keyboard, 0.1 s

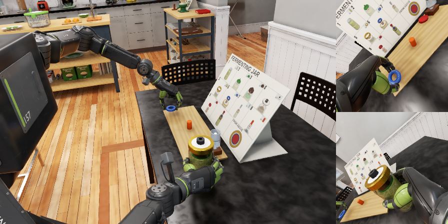R 68 519 589, 8 27 96, 100 0 -8, 69, tips 15 5 125, 21 89 126, 4 90 125, -13 91 122, -28 87 109. L -25 560 1028, 0 100 0, -100 0 9, 42, tips 15 -19 124, 24 -76 125, 6 -76 125, -10 -40 59, -21 -39 53. Base. Camera 610, -3 50 87, 100 7 0

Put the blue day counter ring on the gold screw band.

R> x15 L> d4 r16 s17 e1 x15
